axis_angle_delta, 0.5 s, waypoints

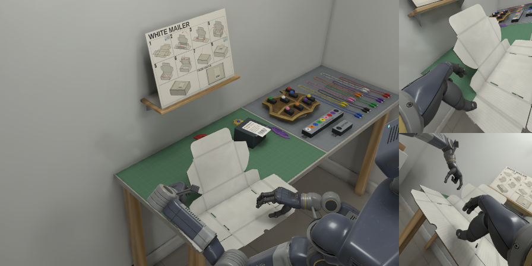R 445 39 814, 53 42 -73, 57 46 68, 52, tips 15 13 124, 23 80 126, 6 80 125, -10 40 66, -21 39 59. L 613 278 862, -9 -38 -92, -83 54 -14, 78, tips 15 0 124, 24 -93 126, 6 -93 126, -10 -40 66, -22 -39 60. Base. Camera -263 921 1952, 64 -51 -58, -62 -78 1

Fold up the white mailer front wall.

right position: -4.6 -2.3 -0.5; rotation: -0.43 0.49 0.76 5.5; gripper: 5.2; thumb: 0.0 0.0 0.0; index: 0.0 0.0 0.0; middle: 0.0 0.0 0.0; ring: 0.0 0.0 -0.1; little: 0.0 0.0 0.0
left position: -6.1 -1.7 1.5; rotation: 0.52 -0.31 -0.79 33.0; gripper: 7.8; thumb: 0.0 0.0 0.1; index: 0.0 0.0 0.0; middle: 0.0 0.0 0.0; little: 0.0 0.0 0.0
base: 0.0 0.0 0.0
